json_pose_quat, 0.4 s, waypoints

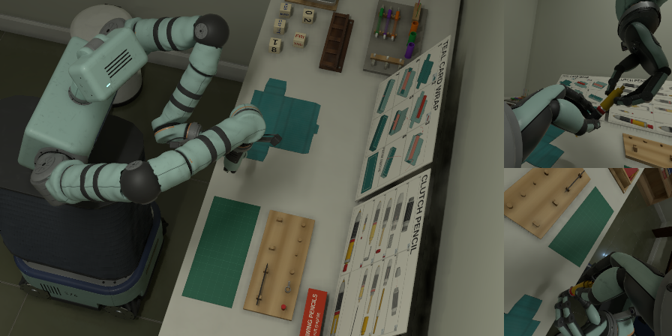R 538 -33 160, -6 58 -81, -31 -78 -53, 8, tips 13 27 104, 18 47 106, 4 48 105. L 528 5 120, 80 -47 -38, -60 -63 -49, 10, tips 12 -27 105, 18 -50 105, 3 -50 105. Base. Camera 791 -1051 1777, -11 52 -84, 97 24 2
{"right": {"position": [0.538, -0.033, 0.160], "rotation": [0.295, -0.942, 0.143, 0.076], "gripper": 0.008, "thumb": [0.013, 0.027, 0.104], "index": [0.018, 0.047, 0.106], "middle": [0.004, 0.048, 0.105]}, "left": {"position": [0.528, 0.005, 0.120], "rotation": [0.006, -0.710, 0.429, -0.559], "gripper": 0.010, "thumb": [0.012, -0.027, 0.105], "index": [0.018, -0.050, 0.105], "middle": [0.003, -0.050, 0.105]}, "base": [0.000, 0.000, 0.000]}

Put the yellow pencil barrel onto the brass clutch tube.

{"right": {"position": [0.536, -0.032, 0.159], "rotation": [0.235, -0.798, 0.516, 0.203], "gripper": 0.000, "thumb": [0.015, 0.035, 0.102], "index": [0.018, 0.042, 0.104], "middle": [0.004, 0.045, 0.104]}, "left": {"position": [0.528, 0.004, 0.120], "rotation": [0.006, -0.709, 0.430, -0.559], "gripper": 0.000, "thumb": [0.014, -0.048, 0.097], "index": [0.017, -0.038, 0.100], "middle": [0.004, -0.042, 0.102]}}
